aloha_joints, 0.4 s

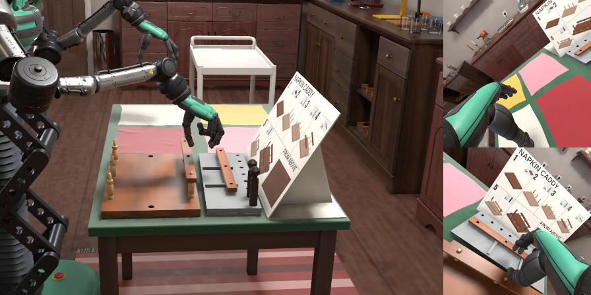R joints 38 46 -49 98 32 -63 43, 523 -216 881, 0 1 -100, 100 0 0, 37, tips 15 21 124, 24 73 126, 6 73 125, -10 40 66, -21 40 59. L joints 7 34 -1 129 28 -91 21, 417 262 992, 1 0 -100, -100 0 -1, 96, tips 15 12 123, 21 -106 124, 4 -106 125, -13 -107 122, -28 -104 102. Torso joints 324. Base. Camera 385 -1682 1406, 12 93 -34, 99 -12 3
[0.124, 0.591, -0.013, 2.253, 0.488, -1.596, 0.370, 1.00, 0.015, 0.012, 0.123, 0.021, -0.106, 0.124, 0.004, -0.106, 0.125, -0.013, -0.107, 0.122, -0.028, -0.104, 0.102, 0.657, 0.801, -0.847, 1.704, 0.554, -1.093, 0.758, 0.39, 0.015, 0.021, 0.124, 0.024, 0.073, 0.126, 0.006, 0.073, 0.125, -0.010, 0.040, 0.066, -0.021, 0.040, 0.059, 0.324, 0.000, 0.000, 0.000]

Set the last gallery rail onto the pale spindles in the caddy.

[0.124, 0.591, -0.013, 2.253, 0.488, -1.596, 0.370, 1.00, 0.015, 0.012, 0.123, 0.021, -0.106, 0.124, 0.004, -0.106, 0.125, -0.013, -0.107, 0.122, -0.028, -0.104, 0.102, 0.762, 0.616, -0.882, 1.428, 0.513, -1.049, 0.683, 0.38, 0.015, 0.021, 0.124, 0.024, 0.073, 0.126, 0.006, 0.073, 0.125, -0.010, 0.040, 0.065, -0.021, 0.039, 0.060, 0.324, 0.000, 0.000, 0.000]
